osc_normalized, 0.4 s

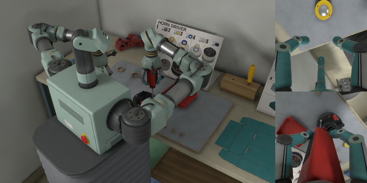R 427 81 1009, 0 0 -100, -33 94 0, 42, tips 0 -28 145, 26 15 145, -25 15 145. L 329 356 945, 0 0 -100, 29 -96 0, 60, tips 0 38 147, 33 -19 147, -33 -19 147. Base. Camera -456 -784 1986, 51 57 -64, 71 -70 -5

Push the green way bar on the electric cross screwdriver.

[0.002, 0.005, -0.041, -0.015, 0.002, 0.000, 0.62, 0.000, 0.000, 0.000, 0.000, 0.000, 0.000, 0.000, 0.000, 0.000, 0.000, 0.000, 0.000, 0.000, 0.000, 0.000, 0.15, 0.000, 0.000, 0.000, 0.000, 0.000, 0.000, 0.000, 0.000, 0.000, 0.000, 0.000, 0.000]
